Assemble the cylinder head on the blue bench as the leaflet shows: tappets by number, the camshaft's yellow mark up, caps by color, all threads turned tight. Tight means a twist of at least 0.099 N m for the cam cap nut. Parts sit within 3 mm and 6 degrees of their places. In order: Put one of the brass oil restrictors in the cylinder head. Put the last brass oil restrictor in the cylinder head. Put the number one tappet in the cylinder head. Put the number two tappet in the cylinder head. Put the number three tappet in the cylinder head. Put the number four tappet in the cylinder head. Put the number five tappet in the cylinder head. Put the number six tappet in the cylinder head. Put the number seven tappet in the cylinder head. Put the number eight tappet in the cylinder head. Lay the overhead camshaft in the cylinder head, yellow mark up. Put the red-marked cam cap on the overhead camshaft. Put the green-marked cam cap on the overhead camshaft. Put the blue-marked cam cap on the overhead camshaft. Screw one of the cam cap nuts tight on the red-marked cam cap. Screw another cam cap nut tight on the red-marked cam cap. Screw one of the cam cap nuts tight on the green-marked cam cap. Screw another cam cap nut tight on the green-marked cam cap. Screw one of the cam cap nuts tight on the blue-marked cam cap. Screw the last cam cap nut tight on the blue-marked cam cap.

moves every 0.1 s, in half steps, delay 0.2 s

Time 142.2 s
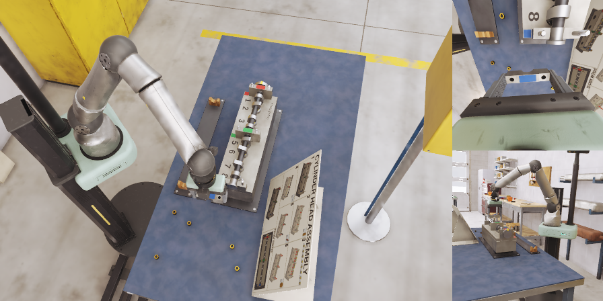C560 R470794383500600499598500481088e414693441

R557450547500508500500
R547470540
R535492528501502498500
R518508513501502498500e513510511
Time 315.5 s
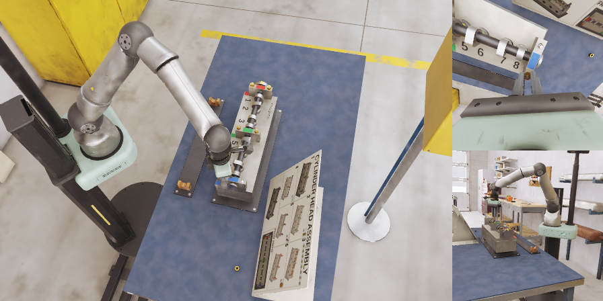C560 R477795397500600500521500402023e422701459

hold
R500500500500492500500
R500500500500452500500
R500500500500408500500
R501500498500390500500
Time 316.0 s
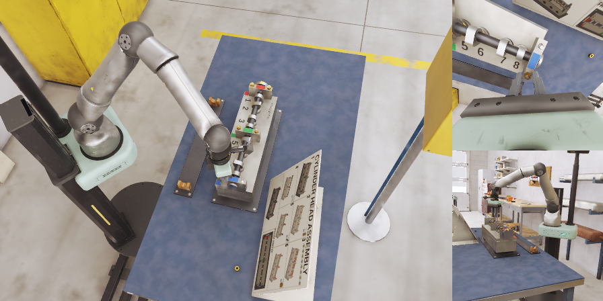C560 R477795397500600500528500404021e421700458

R500500500500388500500
R500500500500388500500
R500498500500388500500
R500498500500388500500
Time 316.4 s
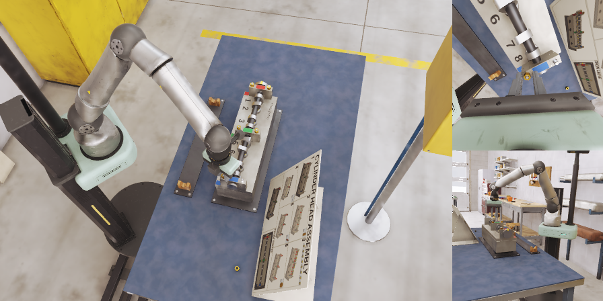C560 R478795397500600500590500457021e416695450

R500500500500386500500
R500500500500386500500
R500500500499388502500
R500500500499388502500
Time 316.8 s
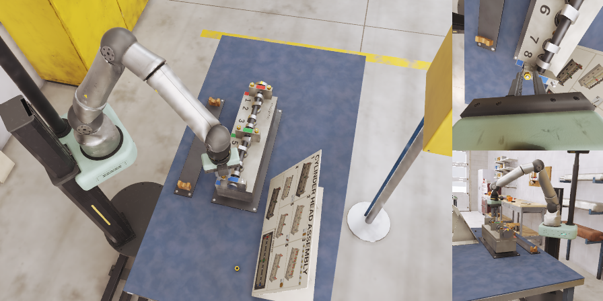C560 R478795397500600500591500541021e413693443

R500500500500386500500
R500500500500386500500
R500500500500388500500
R500500500500388500500
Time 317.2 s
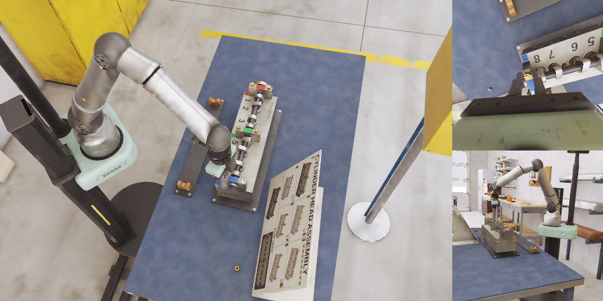C560 R478795397500600500527500596021e410691437

R500500500500388500500
R500500500499388502500
R500500500499386502500
R500500500500386500500
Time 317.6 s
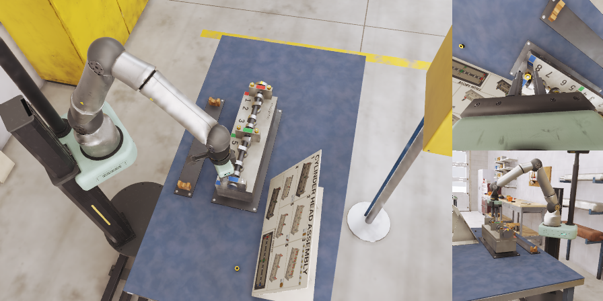C560 R478795397500600500444501583021e408690432

R498500499500388500500
R500500500500388500500
R500500500500386500500
R500500500500386500500
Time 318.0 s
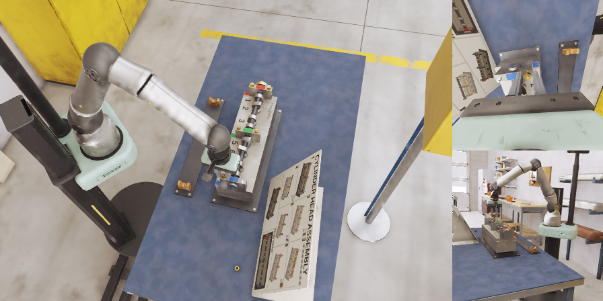C560 R477795397500600499401500510021e405690427

R500500500500396500479
R500500500500436500500
R500500500500478500500
hold
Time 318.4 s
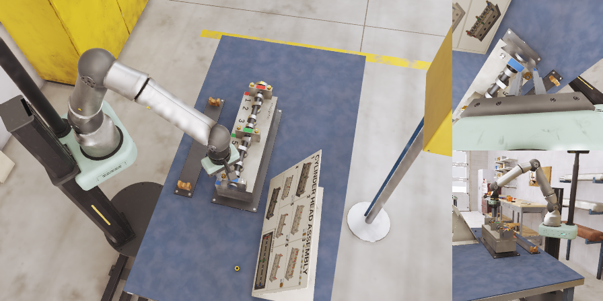C560 R477795397500600500423500436013e404690423

R500500500500508500500
R500500500500550500500
R500500500500592500500
R500500500500610500500
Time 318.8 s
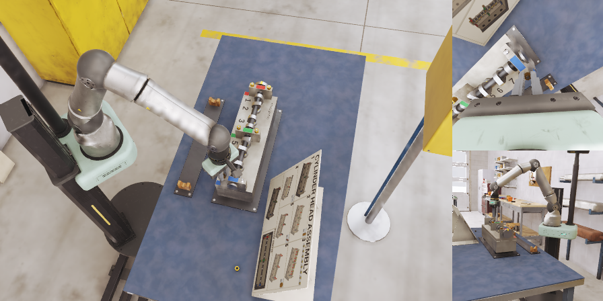C560 R477795397500600500425500434012e404690423

R500500500500614500500
R500500500500614500500
R500500500500612500500
R502500501500612500500
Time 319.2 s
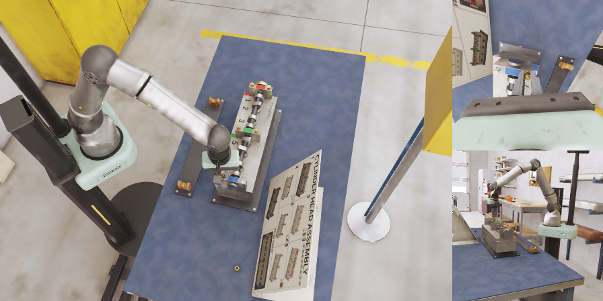C560 R477795397500600500402500518012e406690429

R502500501500614500500e512502530
R502500501500614500500
R502500501500614500500
R502500501499612497500
